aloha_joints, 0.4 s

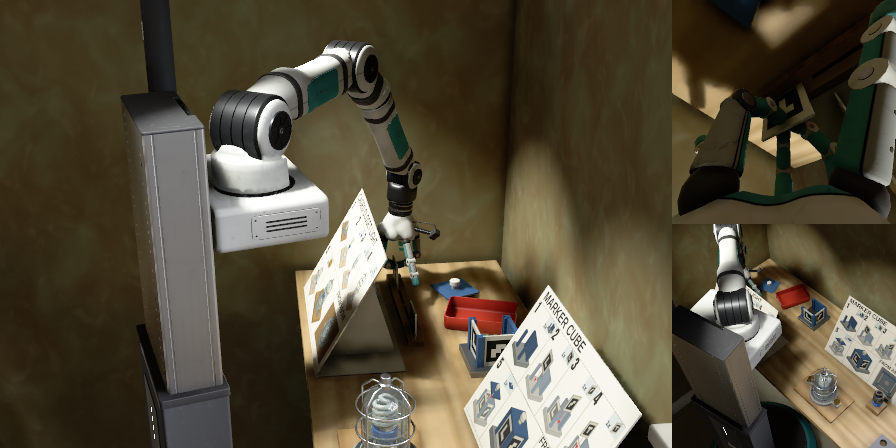R joints -40 78 67 7 38 -130, 511 409 55, -8 2 -100, -96 25 9, 2, tips 0 -9 132, 109 -36 133, 6 7 133, -6 7 133, -107 -35 134. Torso joints 872. Base. Camera -295 -1444 994, 31 87 -38, 94 -34 -2
[-0.705, 1.355, 1.174, 0.119, 0.660, -2.277, 0.02, 0.000, -0.009, 0.132, 0.109, -0.036, 0.133, 0.006, 0.007, 0.133, -0.006, 0.007, 0.133, -0.107, -0.035, 0.134, 0.872, 0.000, 0.000, 0.000]

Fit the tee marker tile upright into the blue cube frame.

[-0.704, 1.327, 1.199, 0.119, 0.663, -2.277, 0.00, 0.000, 0.007, 0.117, 0.099, -0.032, 0.140, -0.004, -0.005, 0.119, 0.005, -0.006, 0.119, -0.098, -0.032, 0.140, 0.872, 0.000, 0.000, 0.000]
